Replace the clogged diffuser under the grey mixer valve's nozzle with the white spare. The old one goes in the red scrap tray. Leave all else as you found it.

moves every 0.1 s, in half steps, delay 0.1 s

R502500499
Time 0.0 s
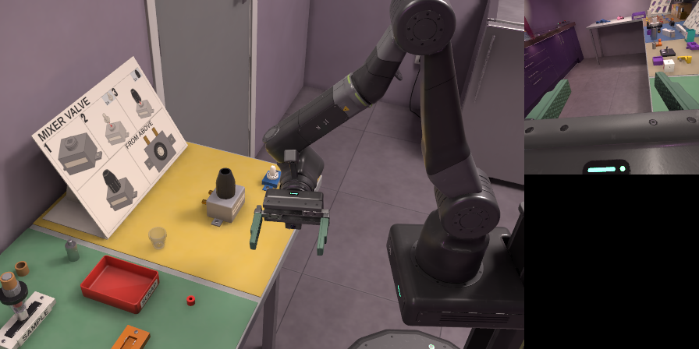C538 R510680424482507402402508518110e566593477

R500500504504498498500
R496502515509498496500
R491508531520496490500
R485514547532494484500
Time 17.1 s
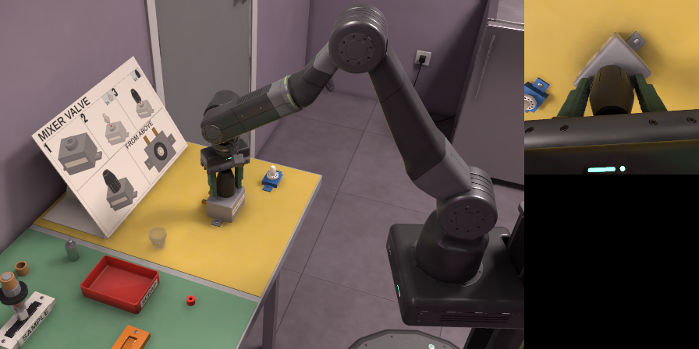C538 R478725518500600500404500472058e543607487

R504498498500600500460
R504498498500574500460
R502498499500544500460
R502498499500520500500
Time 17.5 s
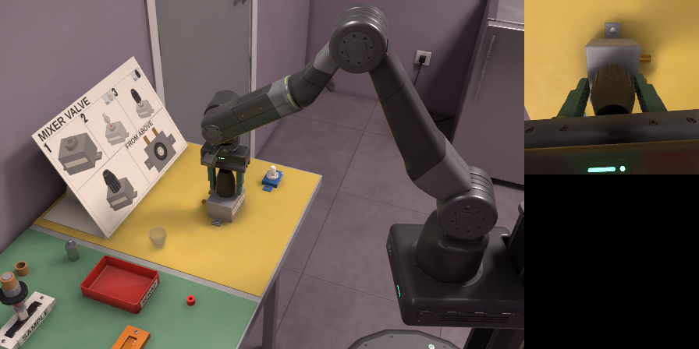C538 R478725518500600500406500535048e543607487

R504498500500506500490
R504498500500500500490
R504498500500500500490
hold
hold
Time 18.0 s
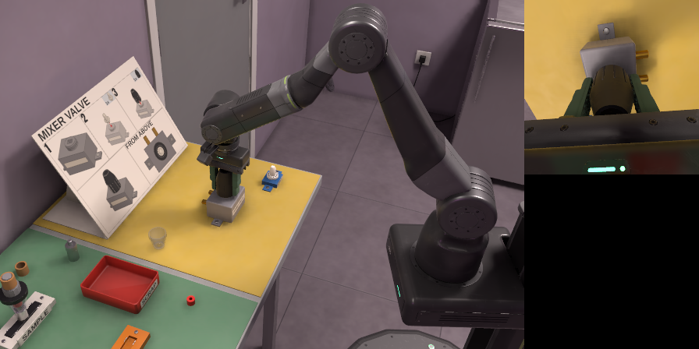C538 R478725518500600500409500541046e543607487

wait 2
R504498500500454500500
R504498500500408500500
R504498500500390500500
R504498500500388500500
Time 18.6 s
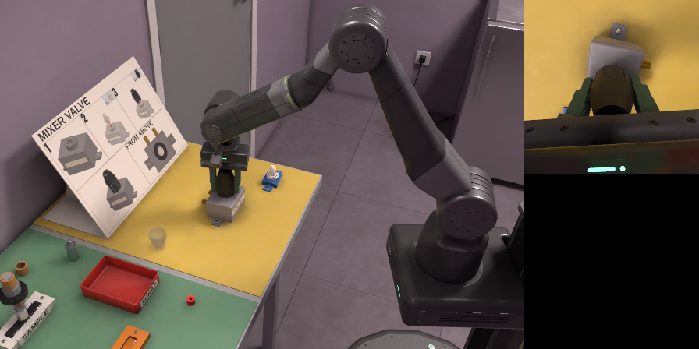C538 R478725518500600500401500489046e543607487

R504498498500388500500
R504498498500388500500
R502498499500388500500
R502498499500388500500
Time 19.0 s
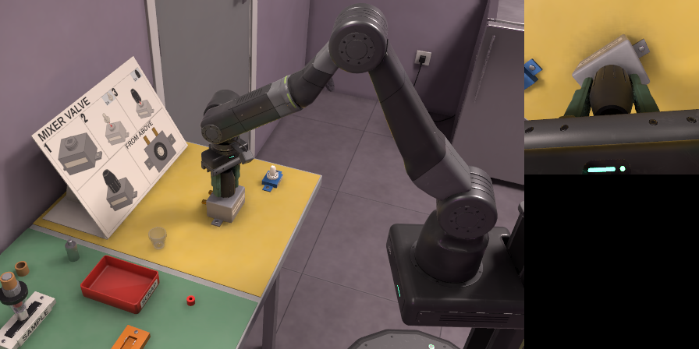C538 R478725518500600500441500419046e543607487

R502498499501390502500
R502498499501390502500
R502498499500390500500
R502498499500390500500
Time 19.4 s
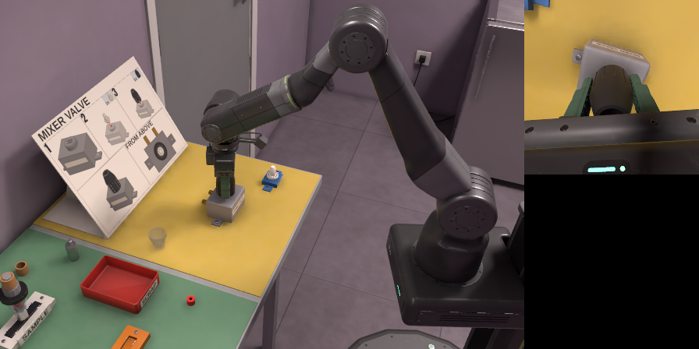C538 R479725518500600500521500402046e543607487

R502498499501392502500
R503498496501392502500
R503498496500390500500
R503498496500390500500
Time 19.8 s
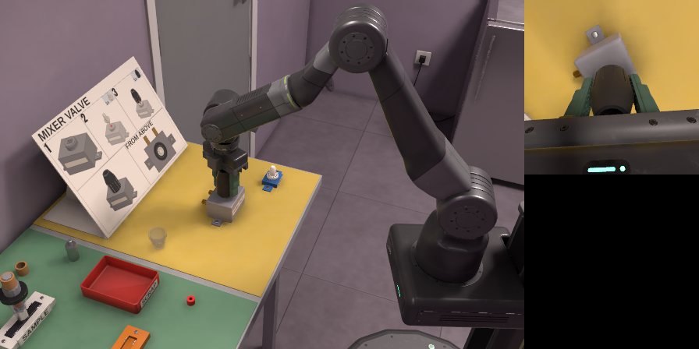C538 R478725518500600500586500449046e543607487

R503498496498390501500
R503498496498390501500
R503498496498390501500
R503498496498392501500
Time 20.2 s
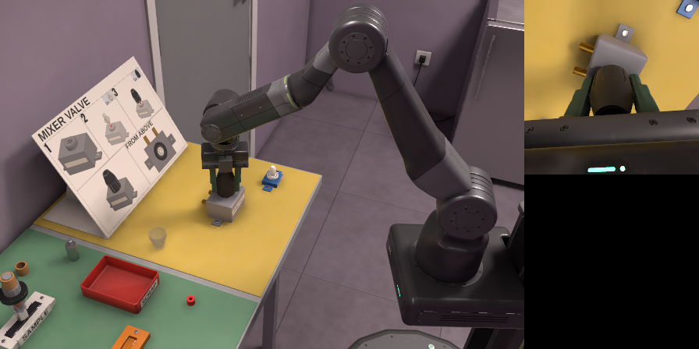C538 R478725518500600500596500528046e543607487

R503498496498392501500
R505498496498396501512
R505498496498422501500
R505498497498456501500
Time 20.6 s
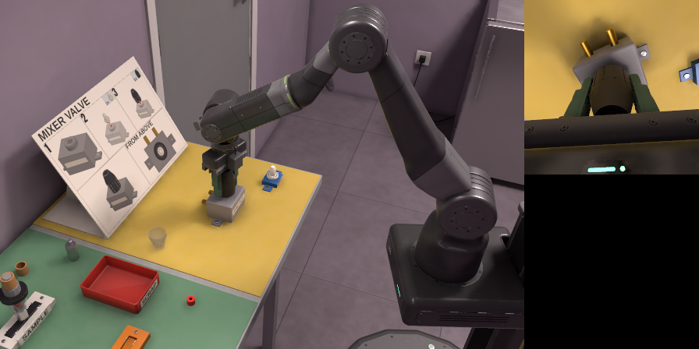C538 R478725518500600500553500585046e543607487

R505498497498498501500
R504498498498534501500
R501498497500570500500
R501500497500594500500
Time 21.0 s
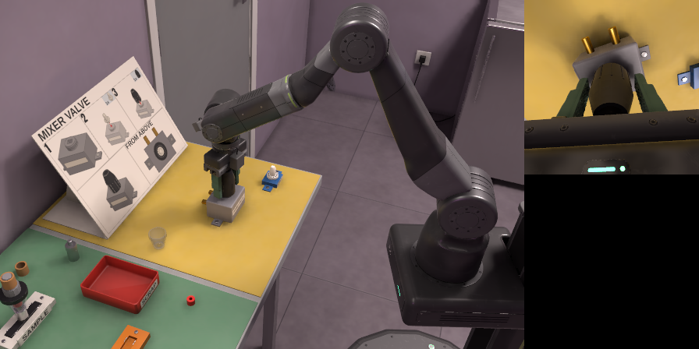C538 R479725518500600500570500572058e543607487

R502500499500604500500
R503498501500604500500
R502498499500604500500
R502498499500606500500
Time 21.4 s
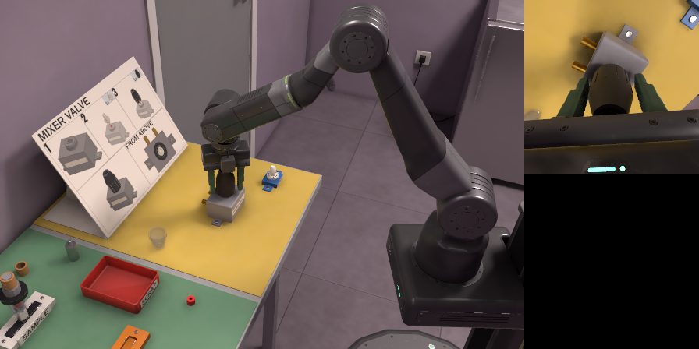C538 R479725518500600500600500502058e543607487

R502498499500606500500
R502498499500604500500
R502498499500604500500
R502498499500606500500
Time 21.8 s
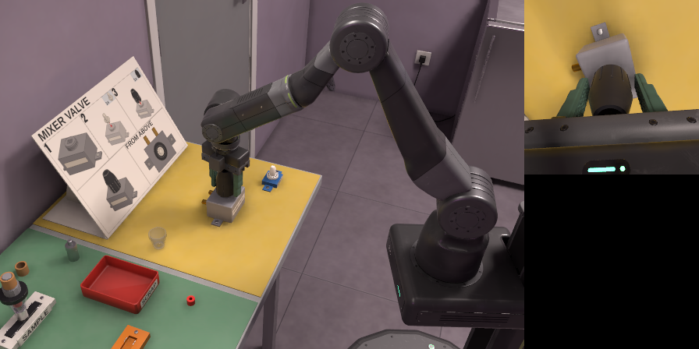C538 R479725518500600500571500430058e543607487

R502500499500606500500
R502500499500604500500
R502498499500604500500
R502498499500604500500
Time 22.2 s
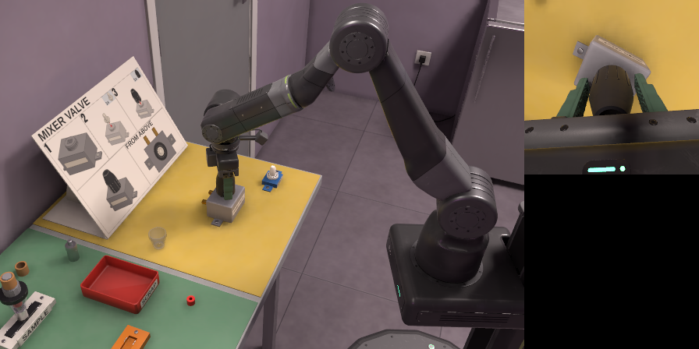C538 R479725518500600500500500400058e543607487

R502498499500606500500
R502498499498606501500
R501498497498604501500
R502498499500604500500
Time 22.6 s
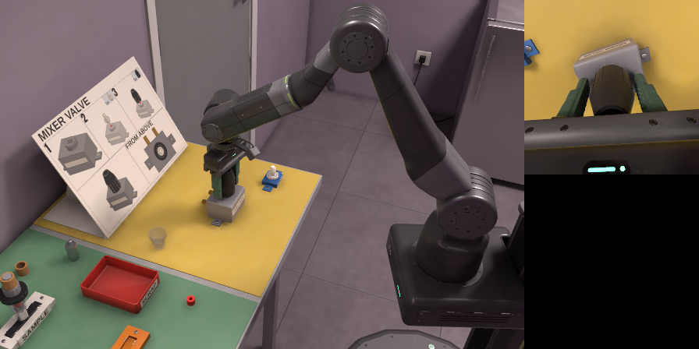C538 R479725518500600500429500430058e543607487

R502500499500606500500
R502500499500606500500
R502498499500604500500
R502498499500600500460
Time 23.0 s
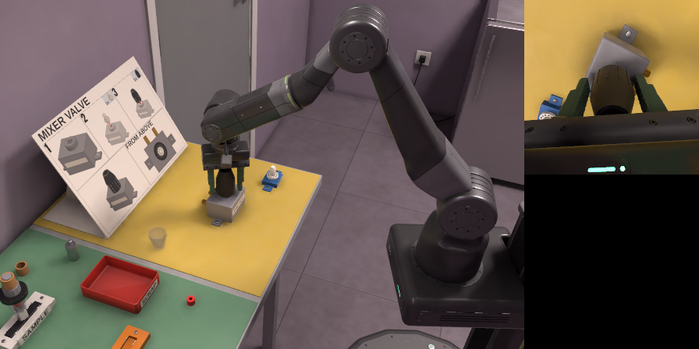C538 R478725518500600500400500502058e543607487

R502498499500574500460
R502498499500544500460
R502498499500520500500
R504498498500506500460
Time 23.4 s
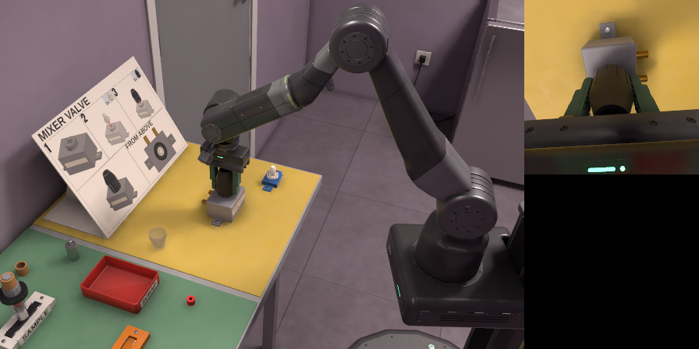C538 R478725518500600500408500540046e543607487

R504498498500502500490
R504498498500500500490
R504498498500500500490
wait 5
R504498498500456500500
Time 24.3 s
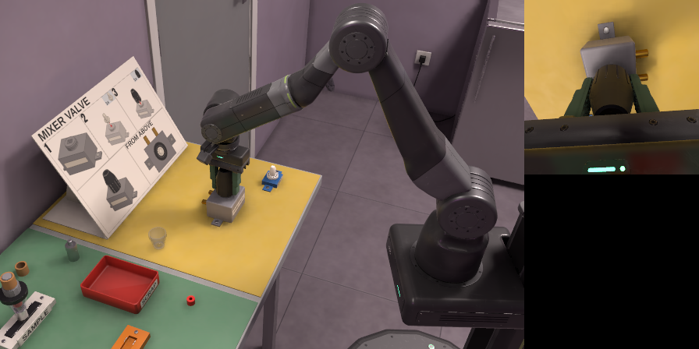C538 R478725518500600500409500541046e543607487

R504496498500412500500
R504496498500396500500
R504496498500396500500
R504494498500396500500
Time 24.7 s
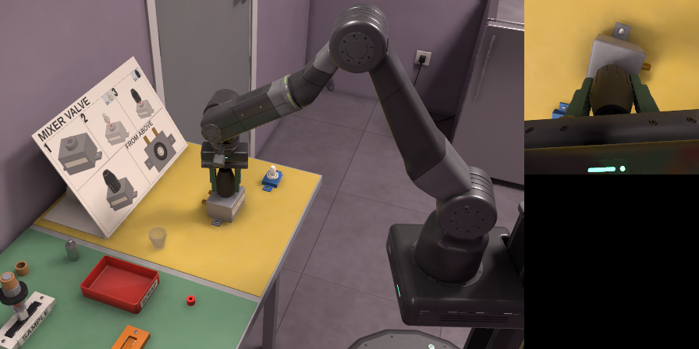C538 R478725518500600500402500482046e543607487

R504494498500394500500
R504494498500394500500
R504492498500396500500
R504492498500396500500
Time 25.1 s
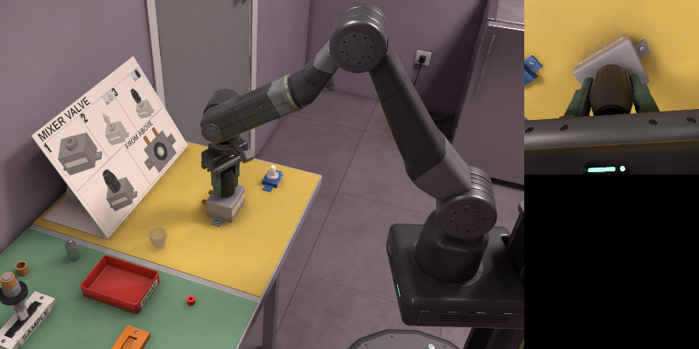C538 R478725518500600500443500418046e543607487

R504492498500394500500
R504492498500394500500
R504492498500396500500
R504492498500396500500
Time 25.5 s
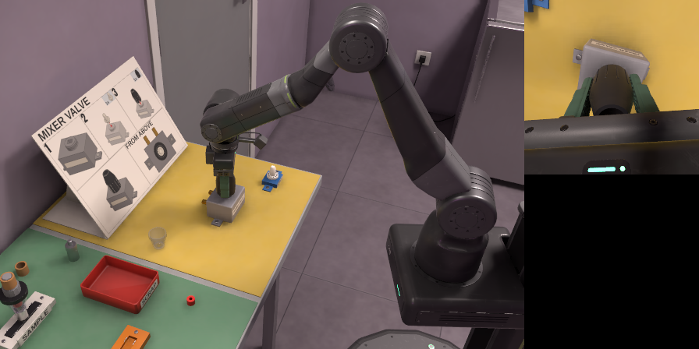C538 R478725518500600500517500401046e543607487

R504492498500394500500
R504492498500394500500
R504492498500396500500
R504492498500396500500
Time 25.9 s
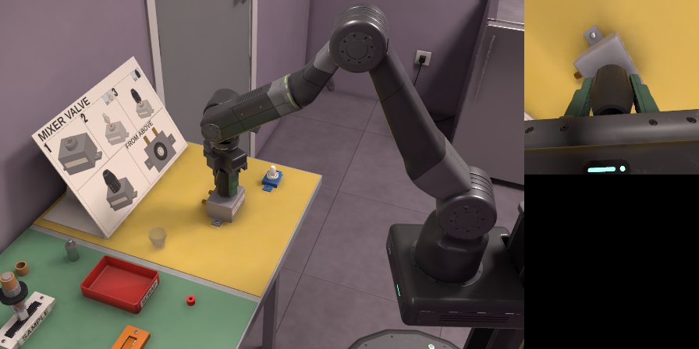C538 R478725518500600500581500441046e543607487

R504492498500394500500
R504492498500394500500
R504492498500396500500
R504492498500396500500
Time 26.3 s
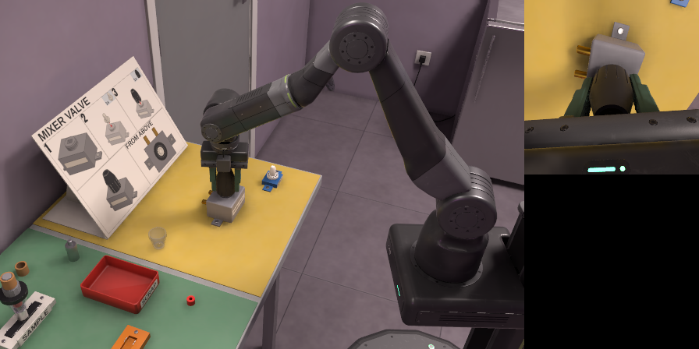C538 R478724518500600500599500515046e543607487

R504492498500394500500
R504492498500394500500
R504494498500402500500
R502498499500440500500
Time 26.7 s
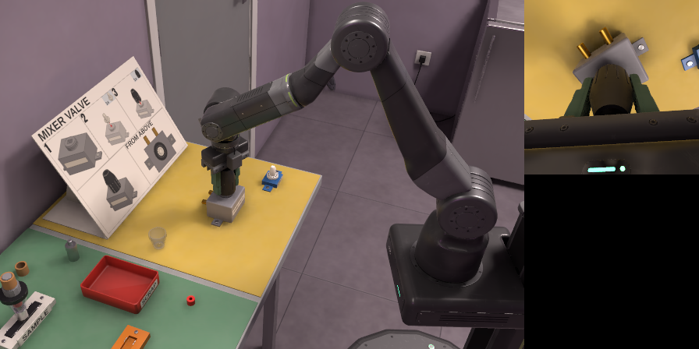C538 R479723518500600500560500580046e544606487

R501500497500478500500
hold
R502498499
hold
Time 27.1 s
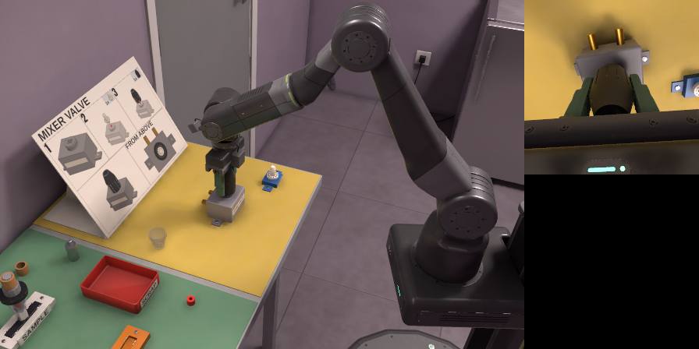C538 R479724518500600500545500589046e544606487

hold
R502486499
R502470499
R501446497
R503428492500504500500
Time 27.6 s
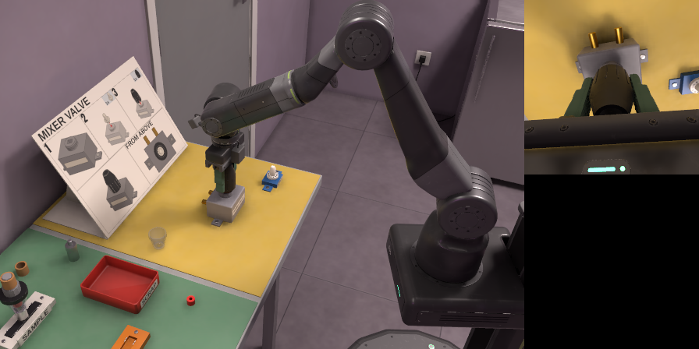C538 R478717518500600500545500589046e547604486

R500434464500518500500
R496454433499534498500
R495480411499544498500
R493500403500550500500
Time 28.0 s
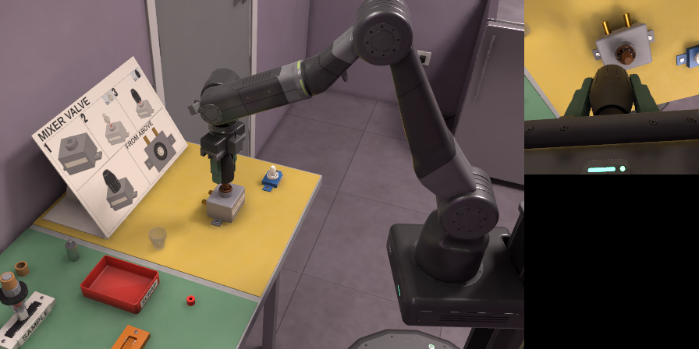C538 R477707506500600500564500577046e552600479

R496518404500558500500
R495532411498566501500
R496556433498574501500
R498578454500580500500
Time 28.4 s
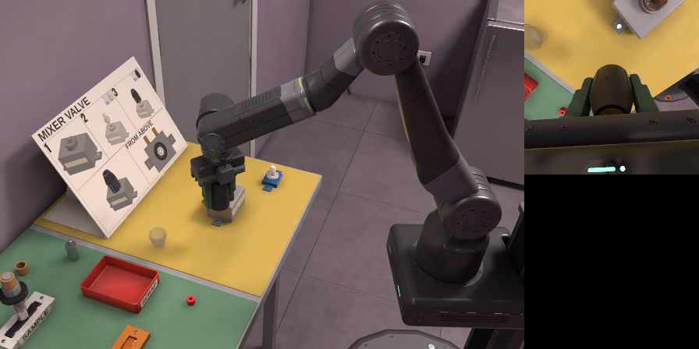C538 R476715487500600500592500538046e549602472

R499584476500574500500
R503580492498564501500
R503558501499546503500
R503536501501528502500
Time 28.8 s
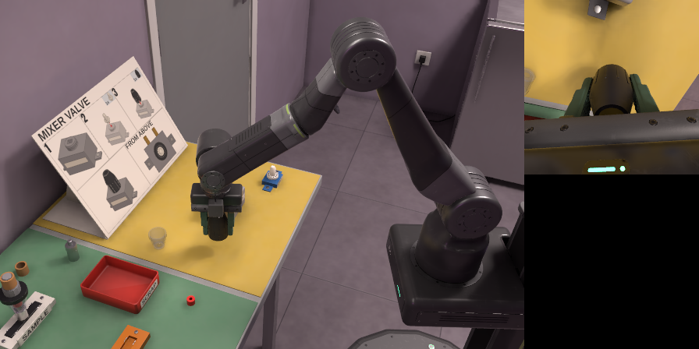C538 R476732484500600500600500492046e540608470

R502514499500512500500
R502504499500504500500
hold
hold
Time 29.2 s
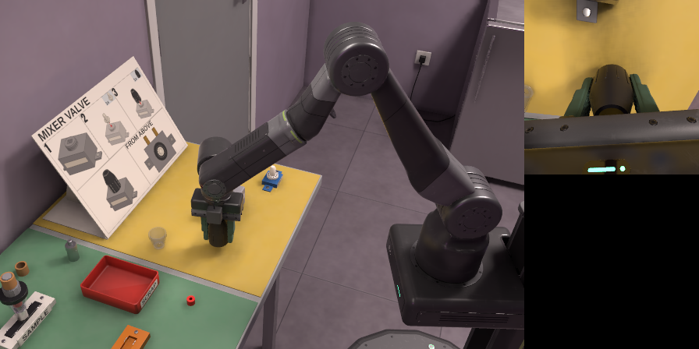C538 R476734484500600500599500486046e539609470

hold
hold
hold
R501496502
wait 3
R503506501
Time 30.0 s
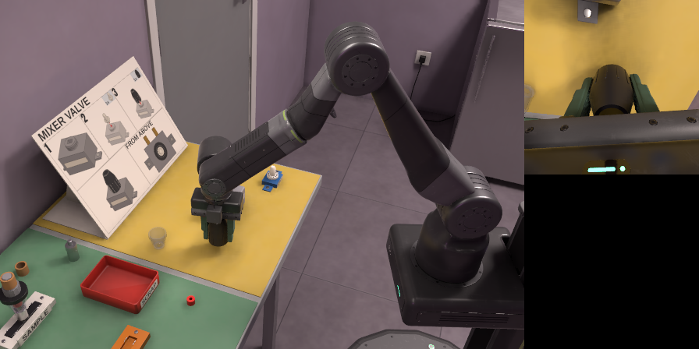C538 R475734484500600500599500486046e539609470

R503514501
R502522499
R502524499
R503522501
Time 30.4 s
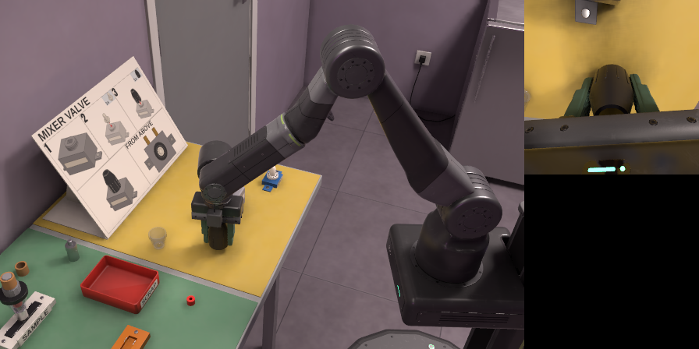C538 R476738484500600500599500486046e537611470

R503516501500500500520
R502508499
R502502499
hold
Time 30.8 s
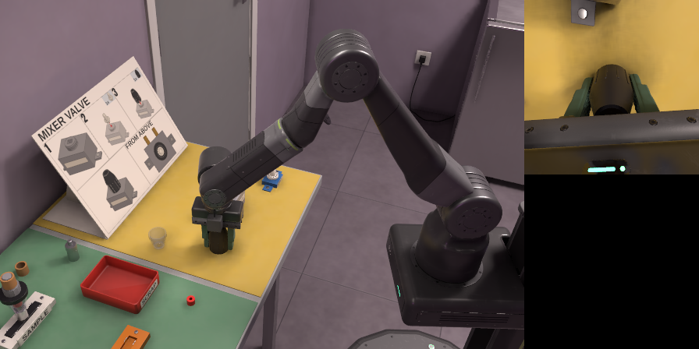C538 R476740485500600500599500486046e535612470

hold
hold
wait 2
R503484501
R503466501
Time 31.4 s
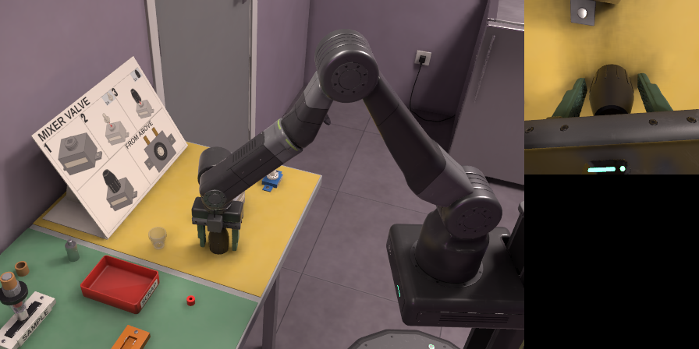C538 R476740484500600500599500486066e536612470

R502438499
R500414500
R501398502500502500500
R503396505501508502496
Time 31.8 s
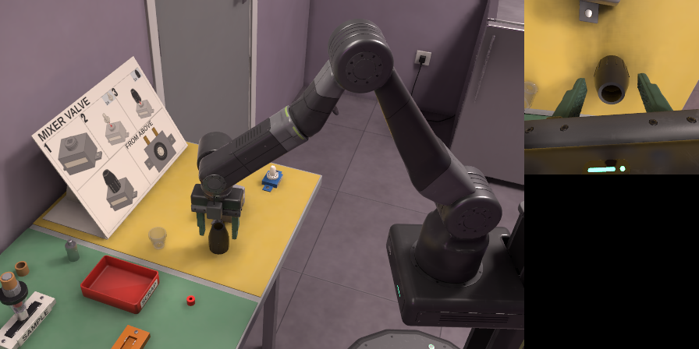C538 R476726485500600500599500486066e545604470

R507410523501536506500
R509432542499566512492
R511462555499582516500
R510486557498588519496
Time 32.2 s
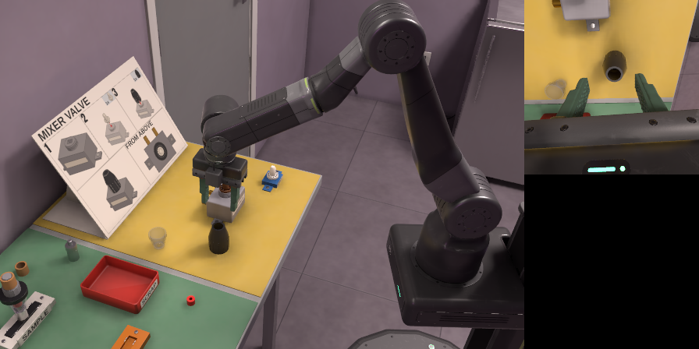C538 R477708491493600501588506453058e556597473

R513500558495590518500
R513502558492590520496
R513502558490590520500
R512502556488588521496
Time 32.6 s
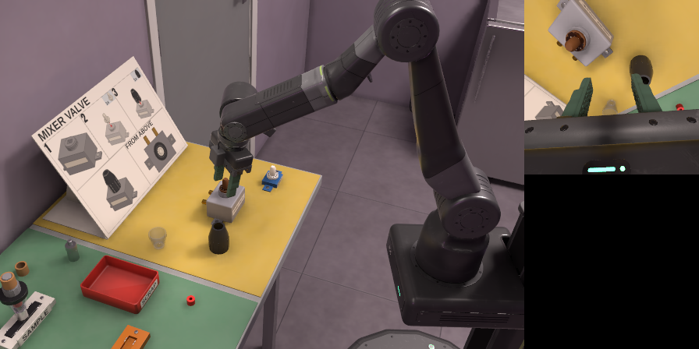C538 R479708504481598505537512408050e561595478

R513502554486584522500
R513500549485576520500
R509500538488556517500
R505500524492536511500
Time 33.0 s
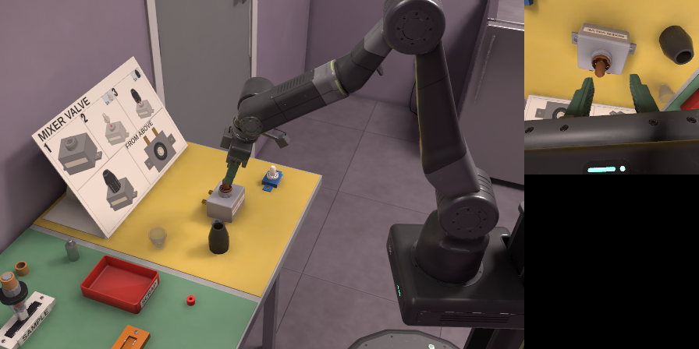C538 R481709515471595510478503403046e564594481

R504500509495518504500
hold
R502498499
hold
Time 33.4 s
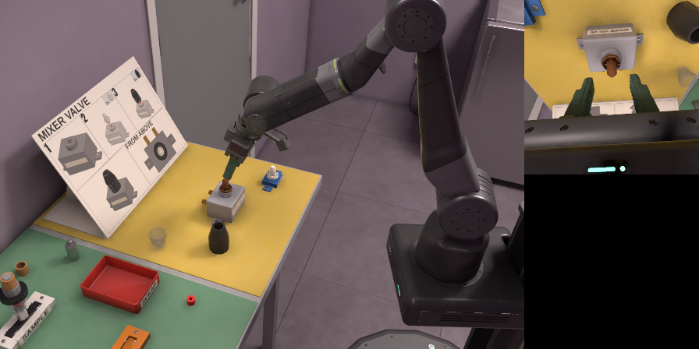C538 R482709517469594510466499406046e564594481

R500500500502500499496
R498512501
R492526502501498502489
R487542504
R485550505502500499497
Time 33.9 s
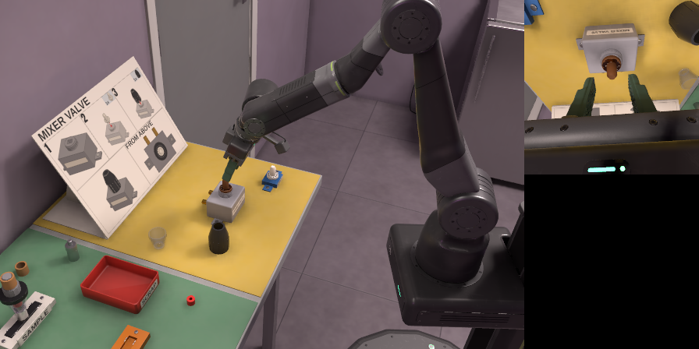C538 R480713518468594511467500406035e559596482

R487544506
R490530503
R498514501
hold
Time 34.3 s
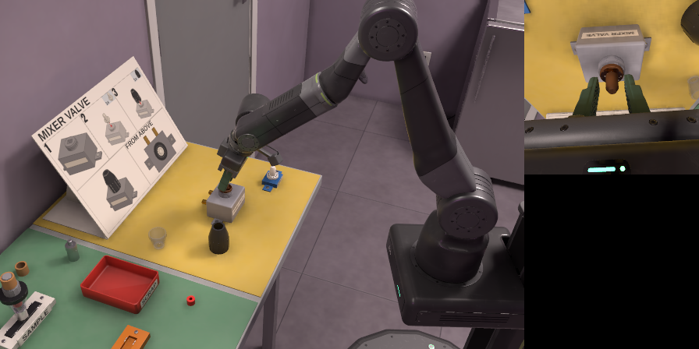C538 R477722519469594512467501406032e553600483

hold
R502498499501500502468
hold
hold
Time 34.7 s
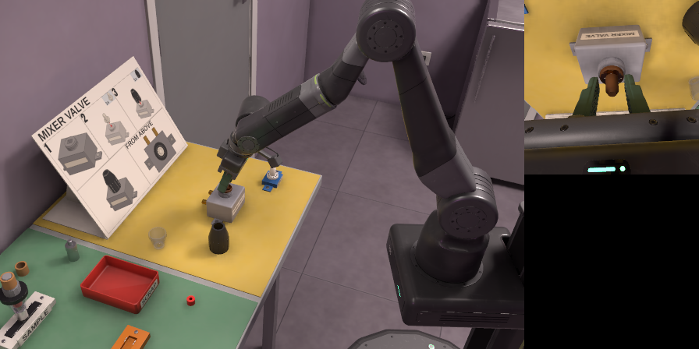C538 R477722519468594512467501406032e553600483

hold
hold
hold
hold
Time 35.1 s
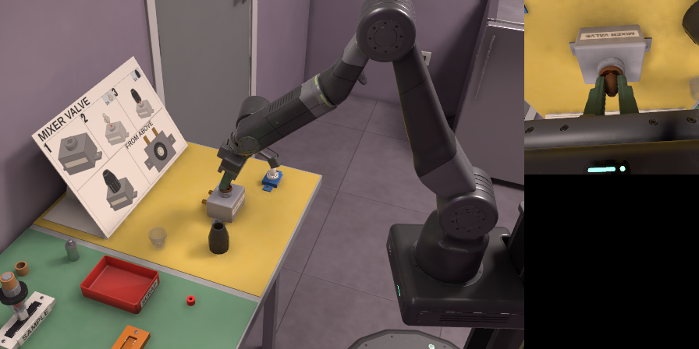C538 R477722519468594512467501406015e553600483

hold
R502492499
R502484499
R502476499
R502472499
R497460493
